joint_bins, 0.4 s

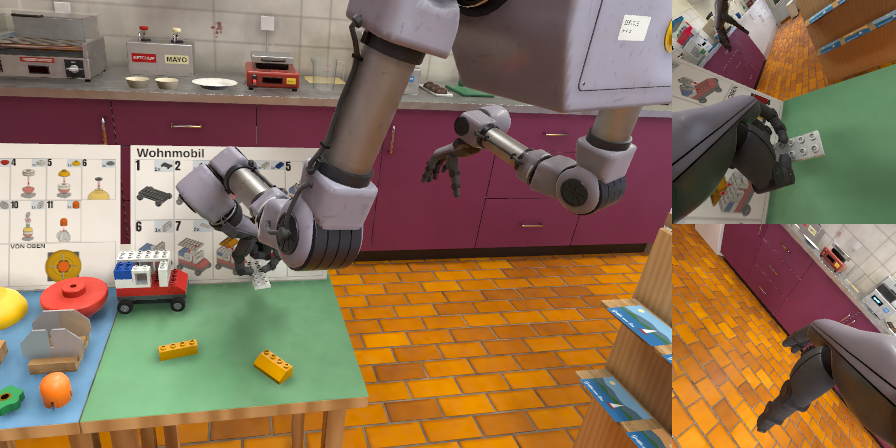R joints 1 9 101 8 -65 2, 491 -317 148, 0 0 -100, 100 0 0, 96, tips 15 -12 123, 26 105 124, 5 106 125, -16 106 122, -40 102 103. L joints 4 12 89 49 -88 -82, 403 245 66, 0 0 -100, -13 99 0, 7, tips 14 -29 109, 22 -58 110, 5 -45 63, -12 -43 56, -28 -40 51. Torso joints 563. Base. Camera -393 585 597, 76 -49 -43, -52 -85 7

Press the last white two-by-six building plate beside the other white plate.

128 128 128 128 128 128 255 128 128 128 128 128 128 128 128 128 128 128 128 128 128 128 118 154 144 143 162 184 0 128 128 128 128 128 128 128 128 128 128 128 128 128 128 128 128 128 128 128
